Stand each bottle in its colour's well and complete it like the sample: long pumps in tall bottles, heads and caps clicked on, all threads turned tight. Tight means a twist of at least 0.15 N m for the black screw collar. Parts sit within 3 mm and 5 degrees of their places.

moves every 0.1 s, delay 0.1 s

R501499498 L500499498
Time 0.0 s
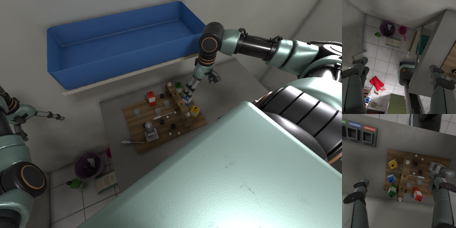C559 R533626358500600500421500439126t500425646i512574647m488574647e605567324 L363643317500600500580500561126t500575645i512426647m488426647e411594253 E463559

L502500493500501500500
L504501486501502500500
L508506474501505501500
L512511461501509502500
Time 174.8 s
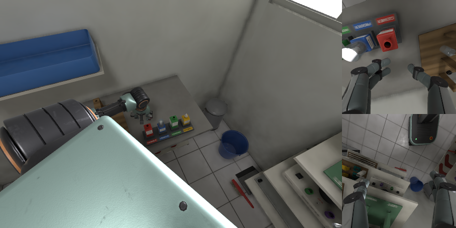C555 R630627230500600500423500564126t500425646i512574647m488574647e614570152 L459677366488597520401489490036t500527646i512474647m488475646e405604302 E540555

L449520472493491501500
L451521470493491500500
L452522469493492500500
L451522468493492500500
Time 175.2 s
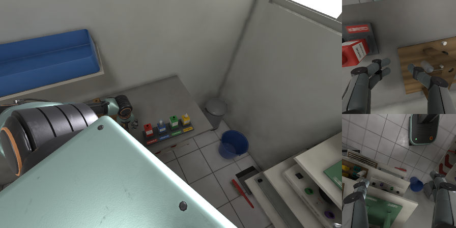C555 R631627230500600500423500564126t500425646i512574647m488574647e614570152 L438685355484598510403487478036t500527646i512474647m488475646e393586305 E540555

L451521469494492500500
L451520468495492499500
L452519469496492499500
L449519469496490498500
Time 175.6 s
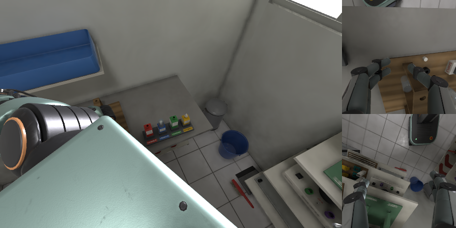C555 R631627230500600500423500564126t500425646i512574647m488574647e614570152 L415695340485599498407485467036t500527646i512474647m488475646e389576305 E540555

L448518472497489498500
L446516479499485497500
L447512490501481496500
L455506511505478495500
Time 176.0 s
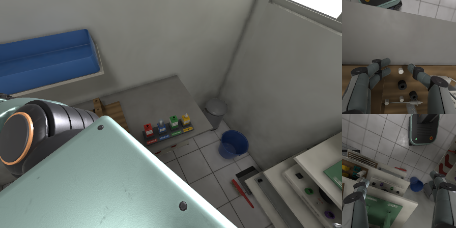C555 R631627230500600500423500564126t500425646i512574647m488574647e614570152 L394703329489599492413486452036t500527646i512474647m488475646e386575300 E540555

L463503530507475495500
L478499541508474495500
L490497541507476495500
L496499530505483497500
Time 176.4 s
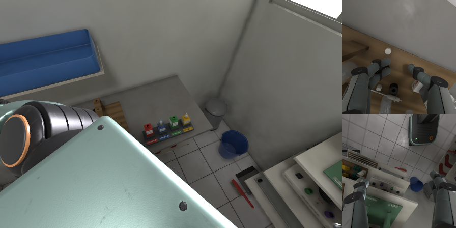C555 R631627230500600500423500564126t500425646i512574647m488574647e614570152 L379705339498600498434497425036t500527646i512474647m488475646e388579298 E540555

L500503516503490498500
L501503505501496499500
L500501501
hold
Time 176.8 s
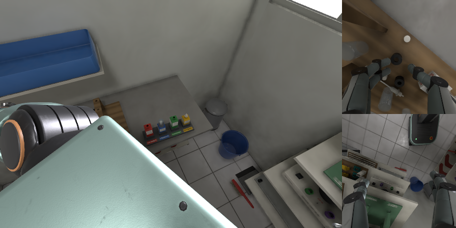C555 R631627229500600500423500564126t500425646i512574647m488574647e614570152 L378705348502600502448503414036t500527646i512474647m488475646e390584299 E540555

hold
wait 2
L501499499
hold
L501499499
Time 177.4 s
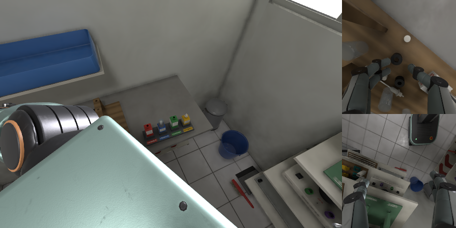C555 R631627230500600500423500564126t500425646i512574647m488574647e614570152 L378706348502600502448503414036t500527646i512474647m488475646e390585299 E540555

hold
L500499499
hold
L501504500
L504511501
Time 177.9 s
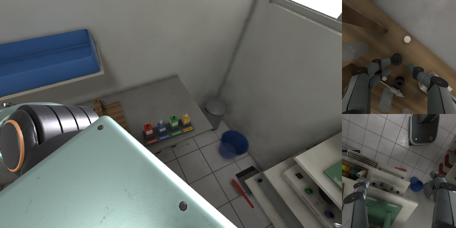C555 R631627230500600500423500564126t500425646i512574647m488574647e614570152 L378705348502600502448503414036t500527646i512474647m488475646e390584299 E540555

L505517501501500500500
L503517500
L501512499
L500506499
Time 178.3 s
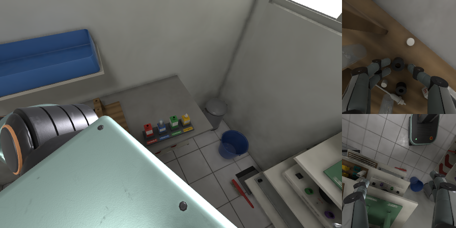C555 R631627230500600500423500564126t500425646i512574647m488574647e614570152 L380711348502600503448504415036t500527646i512474647m488475646e394592297 E540555

hold
hold
hold
Lt500492500i500509500m500508500
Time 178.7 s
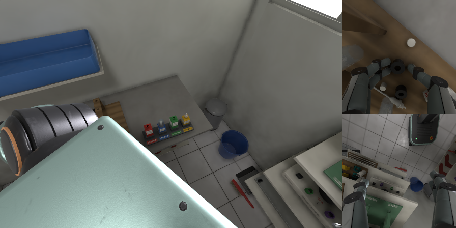C555 R631627230500600500423500564126t500425646i512574647m488574647e614570152 L380713348502600503448504415036t500527646i512474647m488475646e395594297 E540555

Lt500488500i500512500m500511500
Lt500491500i500508500m500508500
Lt500496498i500503498m500502499
L500500500t500491496i500507497m500506498
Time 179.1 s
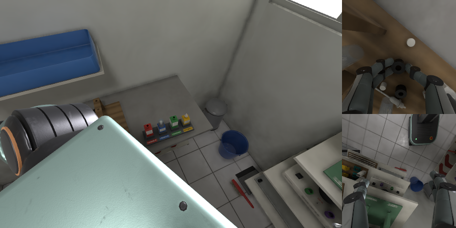C555 R631627230500600500423500564126t500425646i512574647m488574647e614570152 L380713348502600503448503415023t500521646i512481647m488481647e395594297 E540555

Lt500485493i500511495m500511495
L499493500m500511496
L499482499t500485494i500513496m500512496
L499473499
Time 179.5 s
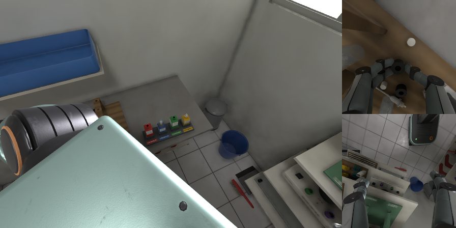C555 R631627230500600500423500564126t500425646i512574647m488574647e614570152 L380711348502600503448504415020t500519645i512481646m488482646e395593297 E540555

L500471498
L500478495
L500489490499501500500
L503501479498503500500
